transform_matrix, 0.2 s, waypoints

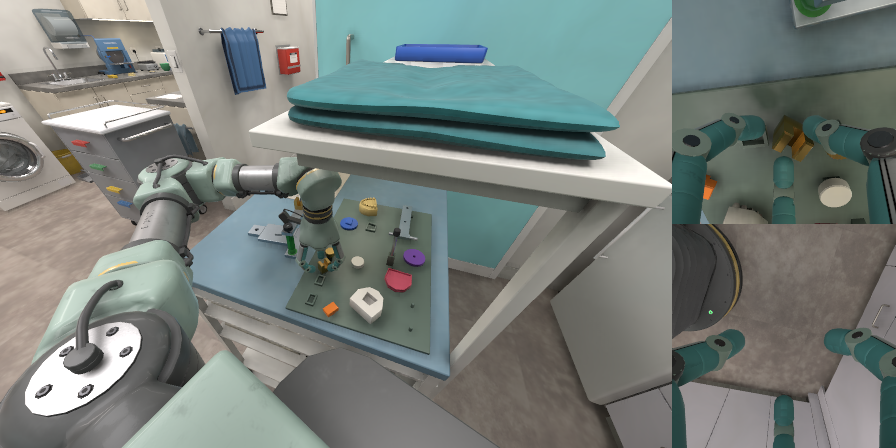R 233 -441 56, 0 0 -100, -3 -100 0, 70, tips 0 -43 147, 38 22 147, -37 21 147. L 379 287 40, 0 0 -100, 78 63 0, 35, tips 0 26 147, 22 -13 147, -22 -13 147. Base. Head 34 40. Camera 94 47 479, 63 43 -65, 56 -83 0
right matrix: 0.999 -0.034 -0.002 0.233 -0.034 -0.999 -0.002 -0.441 -0.002 0.003 -1.000 0.056; gripper: 0.070; thumb: 0.000 -0.043 0.147; index: 0.038 0.022 0.147; middle: -0.037 0.021 0.147
left matrix: -0.629 0.777 0.002 0.379 0.777 0.629 0.002 0.287 0.001 0.003 -1.000 0.040; gripper: 0.035; thumb: 0.000 0.026 0.147; index: 0.022 -0.013 0.147; middle: -0.022 -0.013 0.147
base: 0.000 0.000 0.000
head: 0.599 0.699

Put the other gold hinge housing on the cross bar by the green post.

right matrix: 0.999 -0.034 -0.002 0.233 -0.034 -0.999 -0.002 -0.441 -0.002 0.002 -1.000 0.056; index: 0.037 0.022 0.146; middle: -0.037 0.022 0.147
left matrix: -0.629 0.777 0.004 0.379 0.777 0.629 0.002 0.287 -0.001 0.004 -1.000 0.037; thumb: 0.000 0.025 0.147; index: 0.022 -0.012 0.146
